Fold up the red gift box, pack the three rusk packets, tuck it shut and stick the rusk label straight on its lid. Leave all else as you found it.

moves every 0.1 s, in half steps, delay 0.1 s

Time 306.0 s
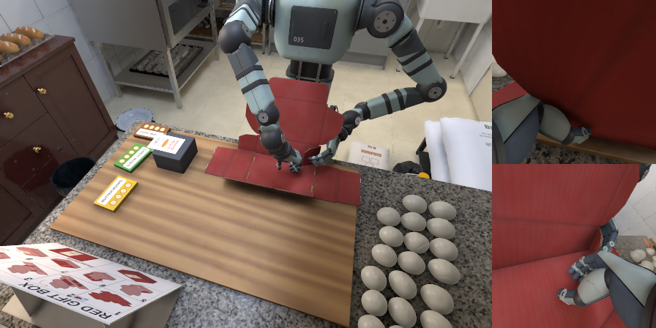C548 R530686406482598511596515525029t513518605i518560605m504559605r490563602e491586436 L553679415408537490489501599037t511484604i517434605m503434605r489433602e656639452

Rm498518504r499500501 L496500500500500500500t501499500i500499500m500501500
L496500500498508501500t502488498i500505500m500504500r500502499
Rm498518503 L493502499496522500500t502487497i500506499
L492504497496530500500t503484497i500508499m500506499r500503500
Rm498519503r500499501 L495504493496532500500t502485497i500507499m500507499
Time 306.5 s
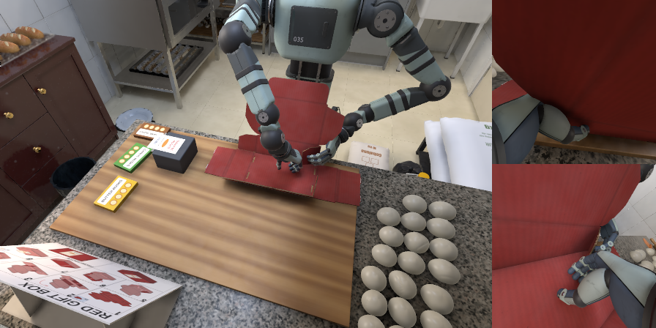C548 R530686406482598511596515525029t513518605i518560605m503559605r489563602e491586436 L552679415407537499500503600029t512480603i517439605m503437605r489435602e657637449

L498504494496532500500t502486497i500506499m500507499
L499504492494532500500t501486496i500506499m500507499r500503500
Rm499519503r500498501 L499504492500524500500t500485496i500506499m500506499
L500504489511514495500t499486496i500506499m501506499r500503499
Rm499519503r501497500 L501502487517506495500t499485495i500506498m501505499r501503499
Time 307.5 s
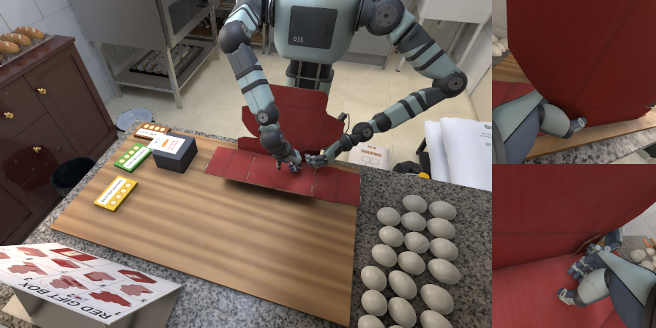C548 R530686406482598511596515524030t513518605i518560605m503561605r490561602e491586436 L551679414412537529528492596006t514468602i517451603m504449604r490442602e659627439

Rr499498500 Li500508498r500502500
Rm499519504 L504504498490500502500t499490496i500504499m500503499r500500501
Rr499499500 L505504507474500506500t500501500i500500499m500499500r500498500
L505504513464498508500i500499500r500498500
L506504515460498508500i500498500m500498500r500497500
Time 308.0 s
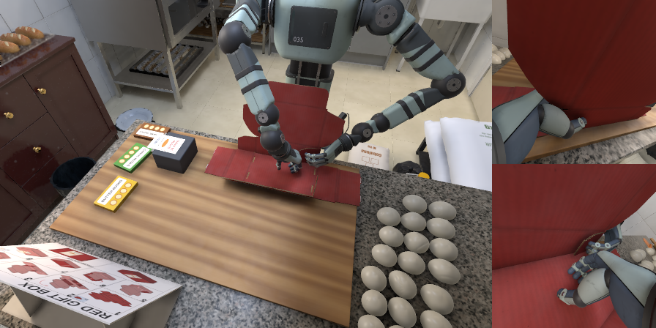C548 R530686406482598511596515525030t513518605i518560605m503561604r489559602e491586436 L551679415411538524528505596008t514471603i518452603m503449604r490443601e659628440

Rm499519505r500501500 L505502513460500508500t500499499e495526526
L505502513461500510500t500499499i500498500m500498500r500497500e493526525
Rm499518505r500502500 L508500510470500506500t500504499i499493500m500495500r500494500
R496520506 L510496504487500499500t499508500i499489501m500494500r500495500
L537488491509498490500t499510501i499487502m500494501r500497500
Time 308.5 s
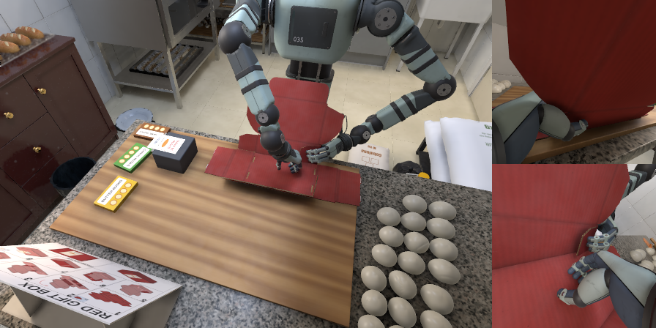C548 R530686406482598511596515524030t513518605i518560605m504561605r489560602e491586436 L553679418408538511526537589017t514474603i518446603m503444604r490438602e658634446

Rm499518505 L573478476529498481500t499510502i500492502r500500501
L608470462542498476500t499507501i500498501m500498501r500502501
L633462449544498475500i501503500
Rm498518505 L607468460534498482500t500498500r499503500
L549484482516498491500t500497500
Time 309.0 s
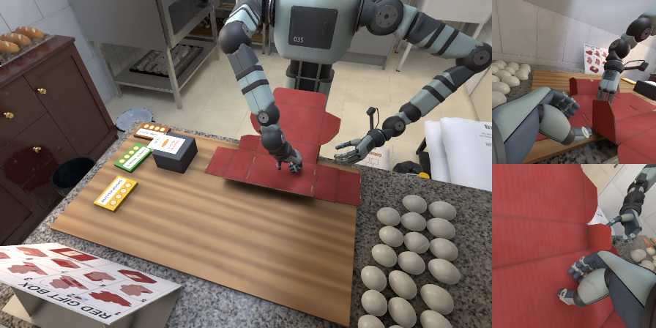C548 R530686406482598511596515525029t513518605i518560605m504560605r489561602e491586436 L579673409416549522528505596034t512486604i518438605m503439605r490438602e671609445

Li500501500
Rr501501500 Lt500498500
hold
Lt500499500
hold
Rr499500500
L496500500
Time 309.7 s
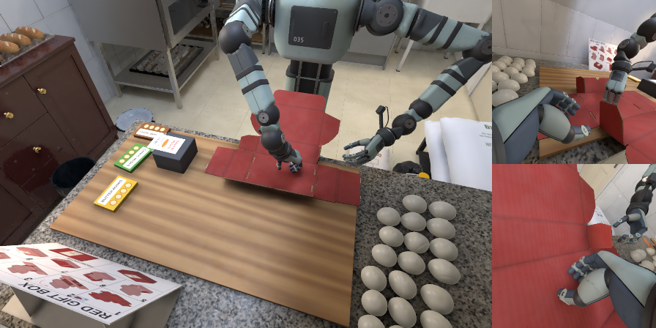C548 R530686406482598511596515525029t513518605i518560605m503560605r490561602e491586436 L582672408417550524528501596030t512482604i518439605m503439605r489439602e673602446

hold
L498500501
hold
R493512505t500498500i500502500m499521504r500502500 L495496493496506495500
R493484505t500495500i500506500m499526503r500506500 L476472462482524482500
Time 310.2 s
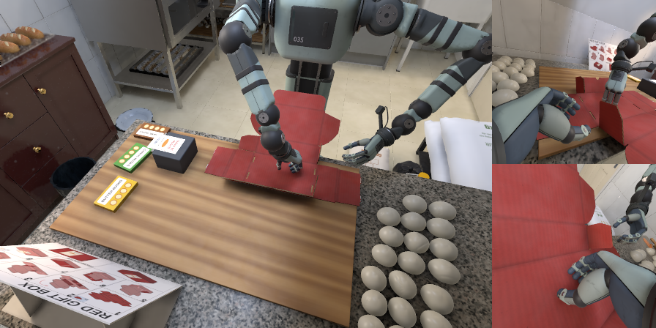C548 R530686406482598511596515525029t513518605i518560605m503560605r489561602e491586436 L582672409417550524529501596030t513482604i518439605m503439605r489439602e673602446

R495450504502504504500t500491500i500509500m499530501r500509500e485460506 L457450433470542469500
R499414503t500489500i500511500m500522497r500510500e483436511 L447442429463550463500
R494396502501508502500t500488500i500511500m501499497r500511500e475430517 L443446441462552460500e458520435
R484416494501534497500t500488500i500511500r500511500e451454523 L442454455462552460500e442524422
R467446479502562495500t500488500i500511500m501494499r500511500e429484527 L441462466462552460500e428518415
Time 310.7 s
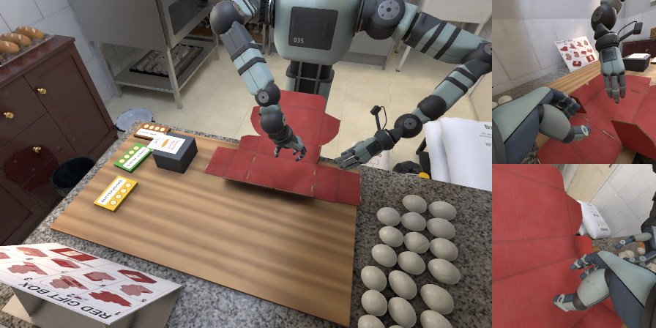C548 R529667405481597513597516518062t513505605i518574606m503587606r489574602e486574438 L570660392449580532566513574030t512482604i518439605m503439605r489439602e667604436

R447462461503574492500t500488500i500511500m500503500r500511500 L439470478462552460500
R430470447503574492500t500490498i500510498m500507500 L440480492464554461500
R420476438503574492500r500507500 L445490508471558467500
R417484435502574495500t500496499 L444496521479562474500
R416494433499572498500 L431502537486568482500
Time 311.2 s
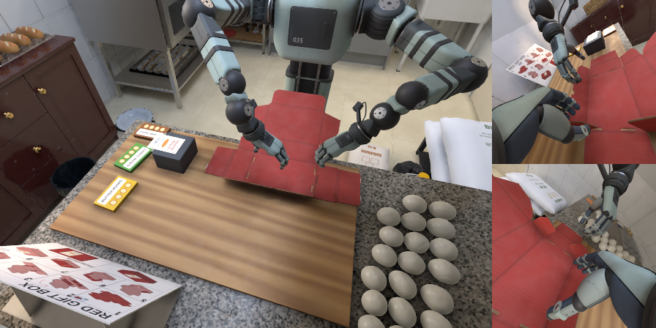C548 R513659392500597523587511453080t513491603i518588604m503589605r489588602e467573447 L556655389492598518596503528030t512482604i518439605m503439605r489439602e646604415

R412506428495568504500 L417508550492572486500e376492447
R404522419493566509500 L407512558496572486500e361492458
R403538417493564514500 L407516562498572486500e351472469
R419550436493560514500 L415518557497572488500e349454480
R445560462493550514500 L431524548497570488500e353452500
